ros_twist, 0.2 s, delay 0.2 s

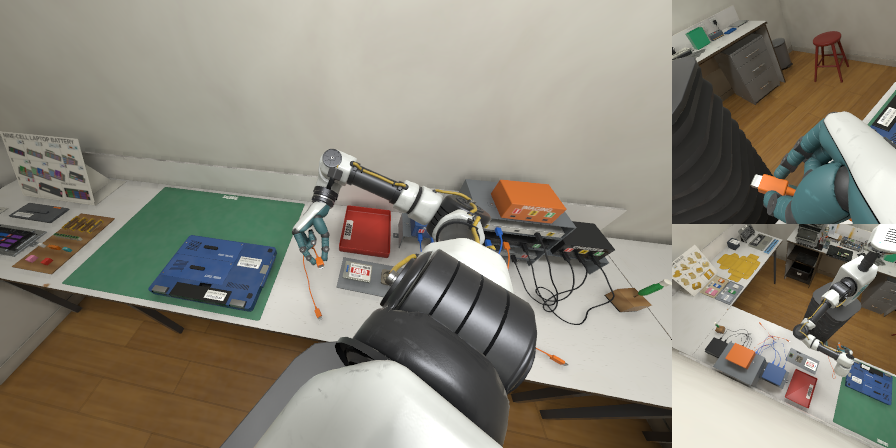R 273 -269 283, -70 37 -61, 50 86 -6, 6, tips 16 31 124, 16 58 125, 7 45 63, -10 43 56, -22 42 51. Base. Head -50 48. Camera 41 -66 748, 43 -51 -75, -77 -64 0

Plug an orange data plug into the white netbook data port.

twist: {linear: {x: 0.012, y: 0.034, z: 0.176}, angular: {x: 0.06, y: 0.13, z: -0.08}}
gripper: {position: 0.000}
thumb: {thumb_x: 0.000, thumb_y: 0.000, thumb_z: 0.000}
index: {index_x: 0.000, index_y: 0.000, index_z: 0.000}
middle: {middle_x: 0.000, middle_y: 0.000, middle_z: 0.000}
ring: {ring_x: 0.000, ring_y: 0.000, ring_z: 0.000}
little: {little_x: 0.000, little_y: 0.000, little_z: 0.000}
cmd_vel: {linear: {x: 0.000, y: 0.000}, angular: {z: 0.00}}
head: {pan: 0.00, tilt: 0.00}
